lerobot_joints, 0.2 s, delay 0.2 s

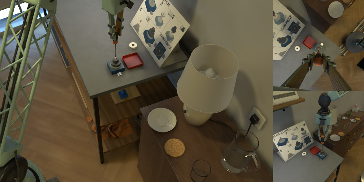R joints -42 36 88 2 56 -81, 650 562 260, -1 3 -100, -86 -52 0, 31. Torso joints 146. Camera 251 -539 1266, 27 56 -78, 92 -39 4
{"j1.pos": -41.5, "j2.pos": 36.0, "j3.pos": 87.9, "j4.pos": 2.1, "j5.pos": 55.6, "j6.pos": -80.7, "grip.pos": 18, "t1.pos": 146.5}

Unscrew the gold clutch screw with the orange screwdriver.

{"j1.pos": -41.9, "j2.pos": 35.4, "j3.pos": 89.2, "j4.pos": 1.3, "j5.pos": 53.9, "j6.pos": -42.5, "grip.pos": 0, "t1.pos": 146.5}
